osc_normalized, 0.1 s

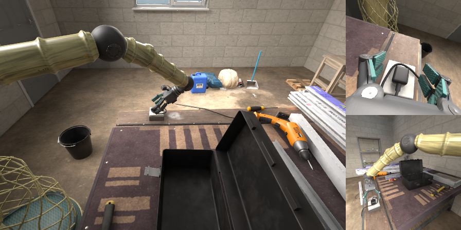R 836 -276 76, -56 55 -63, 71 71 -1, 90. Camera 257 -936 654, 60 53 -59, 67 -74 1

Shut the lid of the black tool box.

[-0.002, 0.003, 0.013, 0.000, 0.000, 0.000, -0.61]
